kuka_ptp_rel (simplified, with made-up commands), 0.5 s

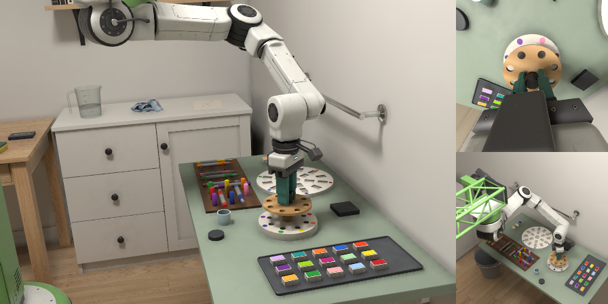R joints -20 88 124 93 -85 -56 150, 728 -177 844, 0 0 -100, 72 69 0, 26. Torso joints 487. Base. Camera 402 -1223 1334, 16 93 -32, 98 -19 -5

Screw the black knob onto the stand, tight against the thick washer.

PTP_REL {A1 -0.04, A2 -0.07, A3 -0.04, A4 -0.15, A5 -0.23, A6 -0.04, A7 0.41}
GRIP(36.5)
